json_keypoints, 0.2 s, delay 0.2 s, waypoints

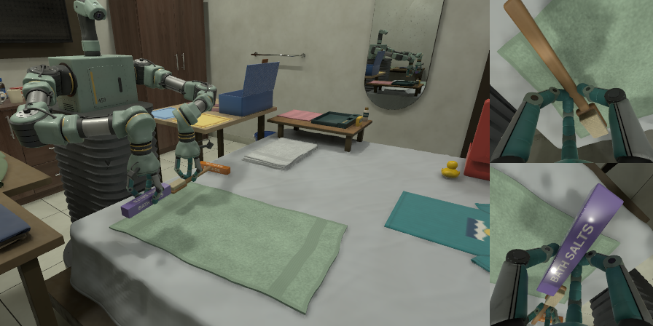R 567 -240 145, -1 1 -100, -100 -2 1, 21, tips 0 -29 146, 6 12 140, -5 12 139. L 516 2 109, 0 0 -100, 100 3 0, 11, tips 0 18 146, 5 -10 142, -6 -10 142. Base. Camera 1279 -788 597, -50 78 -37, 84 54 0
{"right": {"points": [568.1, -240.7, 265.1, 587.8, -239.6, 144.9, 546.4, -240.5, 145.2], "thumb": [0.0, -29.2, 145.8], "index": [5.5, 12.4, 140.0], "middle": [-4.9, 12.4, 139.4]}, "left": {"points": [516.3, 1.7, 228.6, 531.2, 2.6, 108.6, 500.6, 1.8, 108.7], "thumb": [0.0, 18.2, 145.8], "index": [4.9, -9.5, 142.2], "middle": [-5.5, -9.6, 142.0]}, "base": [0.0, 0.0, 0.000]}

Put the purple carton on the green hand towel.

{"right": {"points": [584.9, -246.4, 234.6, 598.2, -246.0, 114.6, 571.6, -246.7, 114.6], "thumb": [0.0, 5.8, 127.7], "index": [-12.6, -7.6, 121.9], "middle": [13.5, -8.0, 121.5]}, "left": {"points": [524.9, -31.2, 144.7, 543.1, -31.1, 24.7, 506.7, -30.9, 24.7], "thumb": [0.0, -10.9, 128.8], "index": [-17.1, 10.4, 121.2], "middle": [15.5, 9.4, 122.0]}, "base": [-0.4, -0.1, -0.001]}
